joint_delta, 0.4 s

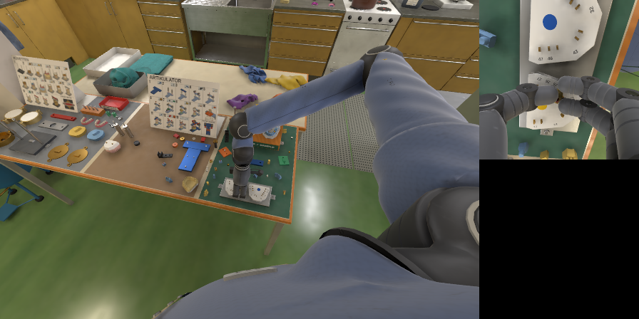R joints 82 43 -112 124 -69 -20 17, 535 -186 34, 0 3 -100, -87 48 1, 0, tips 0 -13 160, 15 8 159, -15 10 160. Torso joints 828. Base. Head -20 52. Camera 127 -32 817, 58 -21 -79, -34 -94 0

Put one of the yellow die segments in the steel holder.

R499500500498501500498503t500497500i500503500m500502500 B500500500
